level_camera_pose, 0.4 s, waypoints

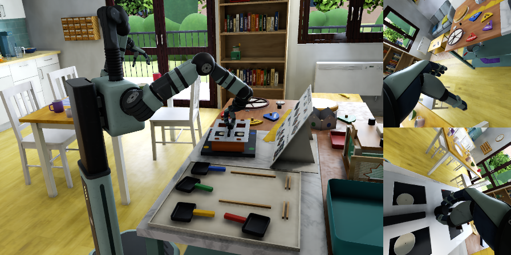R 159 563 1478, 0 100 0, -51 0 86, 21, tips 13 22 104, 20 55 105, 6 56 105, -8 34 54. L -317 317 1913, 0 100 0, -86 0 -52, 81, tips 13 10 103, 18 -89 104, 3 -89 105, -11 -90 102. Base. Camera 1518, -2 36 93, 100 5 0
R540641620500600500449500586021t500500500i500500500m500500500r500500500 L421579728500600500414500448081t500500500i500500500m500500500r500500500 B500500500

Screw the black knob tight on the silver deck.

R540641620499600500526500597006t502518495i498490497m499490496r500500497
